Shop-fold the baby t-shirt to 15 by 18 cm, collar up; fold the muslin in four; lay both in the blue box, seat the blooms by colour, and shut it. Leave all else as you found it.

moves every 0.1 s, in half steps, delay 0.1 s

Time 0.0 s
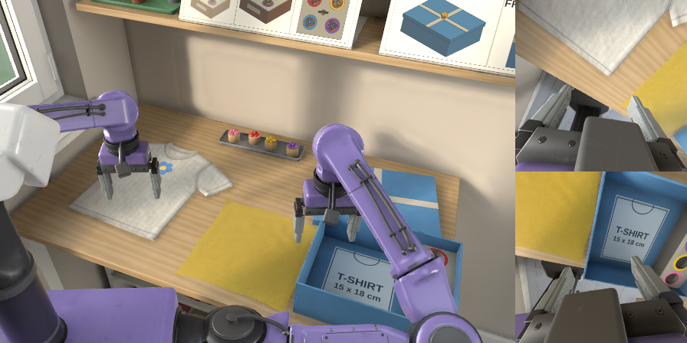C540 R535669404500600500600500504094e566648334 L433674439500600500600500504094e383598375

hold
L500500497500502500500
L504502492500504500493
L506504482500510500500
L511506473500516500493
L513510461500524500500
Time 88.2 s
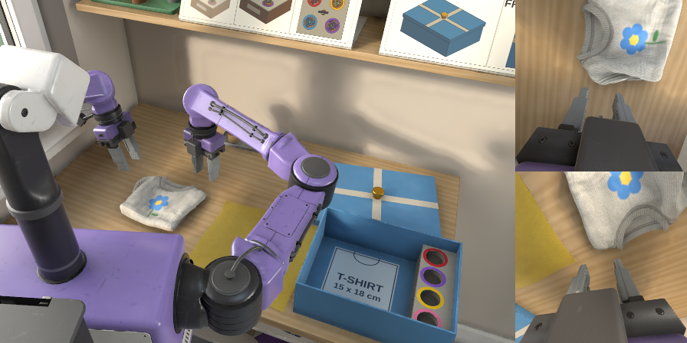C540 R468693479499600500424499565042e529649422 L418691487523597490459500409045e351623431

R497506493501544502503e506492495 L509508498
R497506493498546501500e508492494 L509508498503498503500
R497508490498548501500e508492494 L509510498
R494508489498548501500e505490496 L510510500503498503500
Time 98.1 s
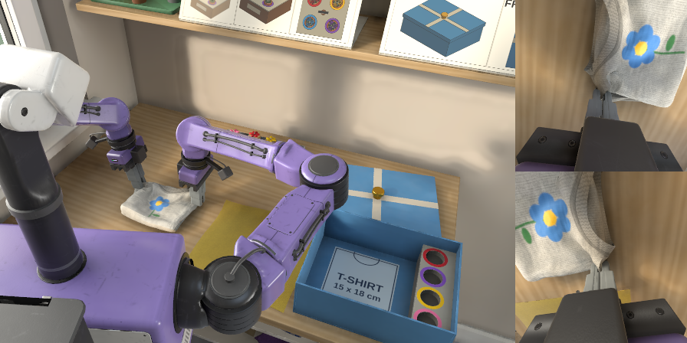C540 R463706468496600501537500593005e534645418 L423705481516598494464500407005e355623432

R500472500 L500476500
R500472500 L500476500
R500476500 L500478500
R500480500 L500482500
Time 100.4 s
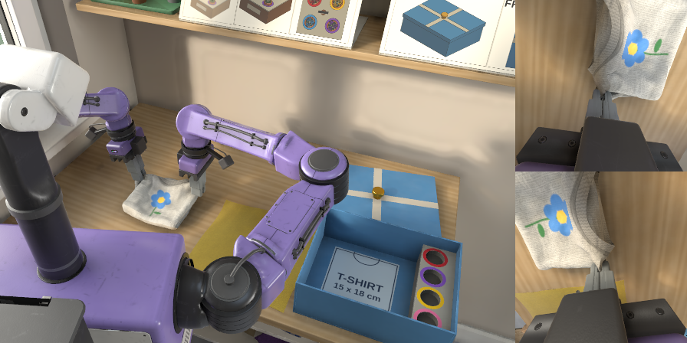C540 R464699470496600501536500593005e533641418 L424699483516598494464500407005e357622431

R512506531 L511508532
R512506534502500499500 L513510536
R515506534 L515510537
R513506536 L515510537
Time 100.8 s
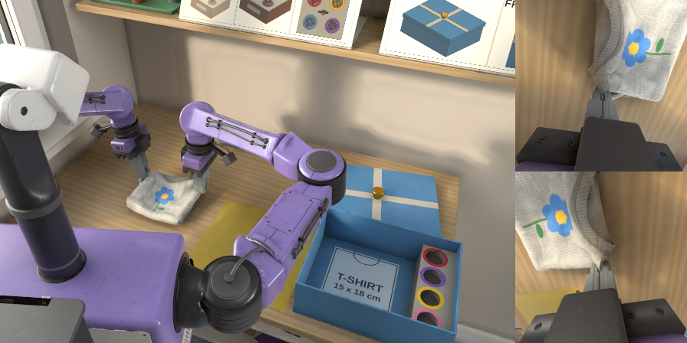C540 R466700474496600501537500593005e532643419 L426700487516598494464500407005e360624433

R515506537 L515510537
R513506536 L515508537
R513506536 L513508536
R514506533 L514508533
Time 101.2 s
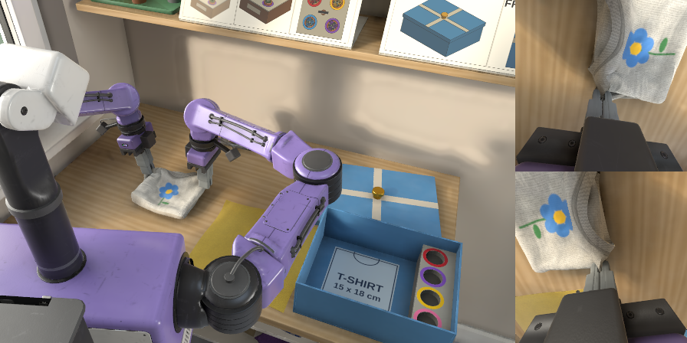C540 R468701480496600501536500593005e530644420 L428702494516598494464500407005e367629435

R512504531 L512508531
R510504525 L510508528
R508504522e489510509 L509506524
R507504518e492510506 L507504518
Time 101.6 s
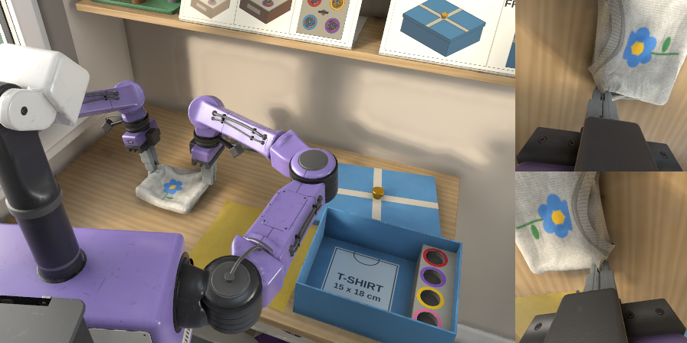C540 R470702484496600502536500593005e529644421 L430703498516598494464500407005e370632437

R504502512e492506506 L504502512500500500510
Re495502504 L503502507500500500504
L501500504500500500506
R501500502499500498500
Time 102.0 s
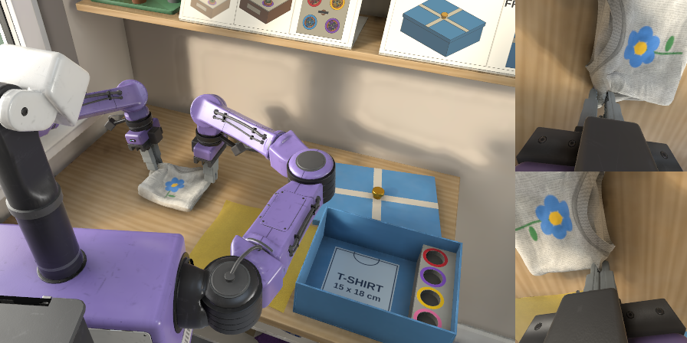C540 R471702486497600502536500593005e528645422 L431704500516598494464500407009e373634437

hold
R500500500 L500500500
L500500500500500500506
L500498500
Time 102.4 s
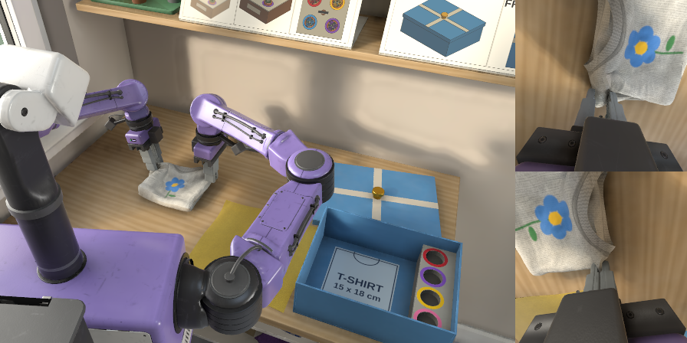C540 R471702486497600501536500593005e527645422 L431704500516598494464500407028e373634437

L500494503500500500504
L499490506
L496486508500500500503
R500496500 L496484508
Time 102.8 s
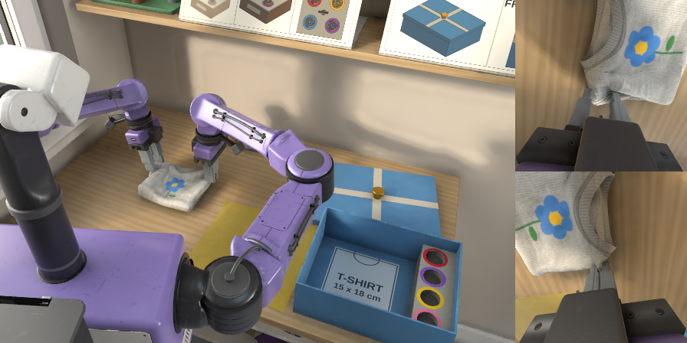C540 R471702486497600501536500593005e527645422 L431703501516598494464500407035e374634437

R499492498 L495480509499500498500
R499486498 L493474511499500496500
R497480497 L492470512499500496504
R496474495 L489466512498500494500
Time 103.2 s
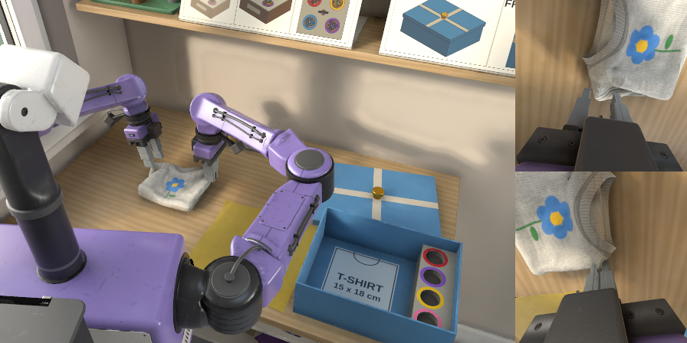C540 R471701486497600501536500593005e527644422 L430700502517598493464500407039e374634437

R495470494 L489466512498500494500
R495470494 L489466512498500494500
R495472494 L490470510498500494500
R496478495e500498500 L492474509498500494500
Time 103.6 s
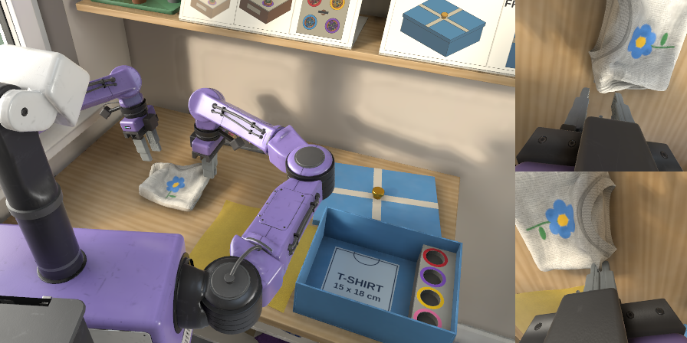C540 R470697485497600501536500593005e527642422 L428695504520598492464500407039e374634437

R497482497e502500499 L493480508
R499488498e502500499 L495488504
hold
hold
